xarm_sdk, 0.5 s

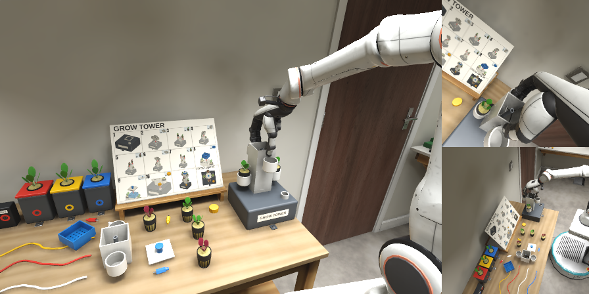R 638 85 271, 0 0 -100, 99 16 0, 70, tips 21 20 176, 34 111 178, 9 111 178, -14 60 79, -31 60 73. Base. Camera -140 394 616, 90 -17 -39, -17 -98 3
arm.set_servo_cartesian([638.3, 85.5, 271.2, 179.8, 0.0, 99.4])
arm.set_gripper_position(437)
arm.move_thumb(21.1, 19.6, 176.5)
arm.move_index(34.0, 111.0, 177.7)
arm.move_middle(9.4, 111.1, 177.5)
arm.move_ring(-14.5, 60.1, 79.5)
arm.move_little(-31.3, 59.8, 72.6)
base.move(0.0, 0.0, 0.0)

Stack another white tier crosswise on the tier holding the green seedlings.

arm.set_servo_cartesian([638.6, 85.1, 273.2, 179.8, 0.0, 99.4])
arm.set_gripper_position(457)
arm.move_thumb(21.0, 18.4, 176.4)
arm.move_index(34.0, 112.1, 177.7)
arm.move_middle(9.4, 113.0, 177.7)
arm.move_ring(-14.3, 59.4, 79.6)
arm.move_little(-30.8, 59.7, 72.6)
base.move(-0.1, -0.1, 0.0)
